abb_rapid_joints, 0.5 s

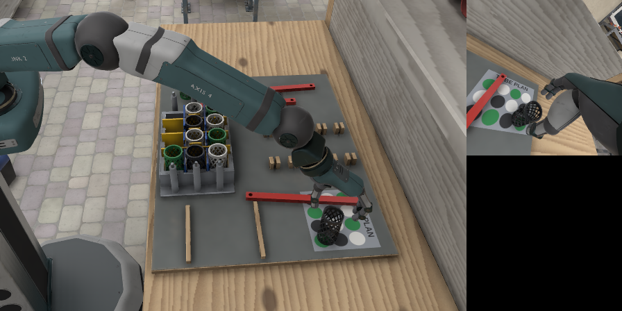R joints 31 67 47 29 0, 734 -390 125, 0 0 -100, 86 -52 0, 69, tips 15 4 124, 24 88 125, 7 89 125. Torso joints 719. Base. Camera 372 -868 843, 19 67 -71, 97 -26 2
MoveAbsJ [31.2,66.7,47.0,29.4,0.0], vmax, fine, tool0;
g_MoveTo 69.1;
Set_thumb [14.7,4.5,124.5];
Set_index [24.2,88.4,125.1];
Set_middle [6.7,88.7,125.5];
Set_torso [718.6];
Set_base [0.0,0.0,0.0];

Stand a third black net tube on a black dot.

MoveAbsJ [31.1,69.4,45.5,28.3,0.0], vmax, fine, tool0;
g_MoveTo 37.0;
Set_thumb [14.8,17.1,124.5];
Set_index [24.2,70.8,125.2];
Set_middle [6.7,71.0,125.6];
